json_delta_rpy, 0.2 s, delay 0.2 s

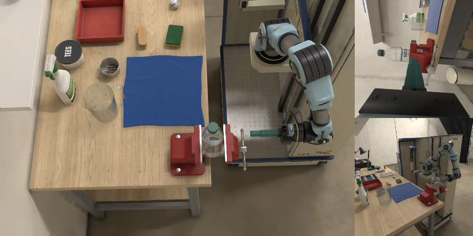R 543 -239 108, 0 -100 0, 0 0 -100, 0. Camera 1110 -425 1612, -39 -6 -92, 1 100 -6

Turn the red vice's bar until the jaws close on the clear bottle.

{"arm": {"position": {"x": -4.9, "y": -11.0, "z": -14.2}}}
